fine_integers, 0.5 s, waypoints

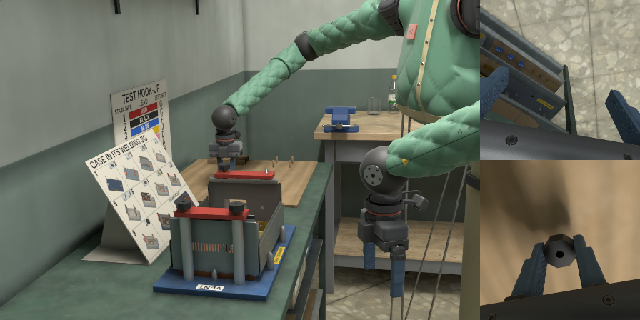R 607 -504 55, 0 0 -100, -92 40 0, 31. L 454 454 103, 0 0 -100, 0 100 0, 110. Base. Camera 871 1358 583, -16 -96 -24, -98 18 -4
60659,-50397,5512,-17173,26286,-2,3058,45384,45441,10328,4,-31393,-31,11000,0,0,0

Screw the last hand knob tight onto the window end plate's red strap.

58990,-33914,14905,-23867,20438,61,47,45404,45530,10269,4,-31394,-22,11000,-3,-1,1
